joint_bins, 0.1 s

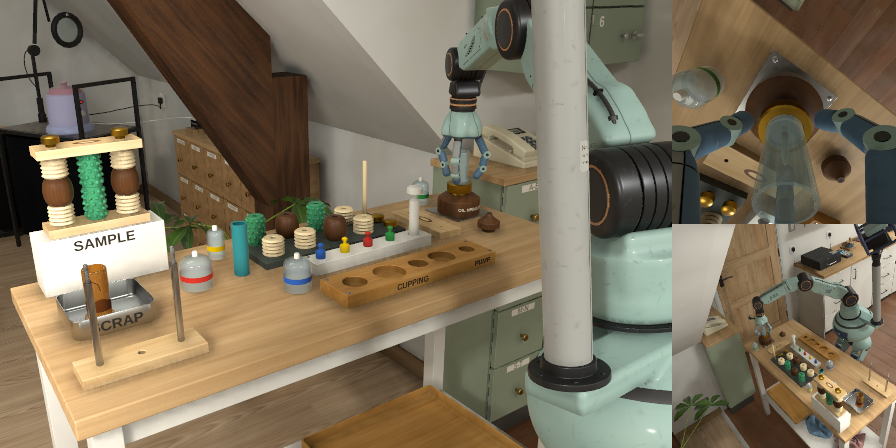R joints 26 45 58 4 69 149, 566 -280 93, 0 0 -100, -100 -7 0, 63, tips 0 -39 146, 35 19 147, -34 21 147. Torso joints 256. Base. Camera -492 788 482, 78 -53 -33, -56 -83 -1

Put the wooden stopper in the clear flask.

128 125 121 128 137 128 116 128 128 128 128 128 128 128 128 128 128 128 128 128
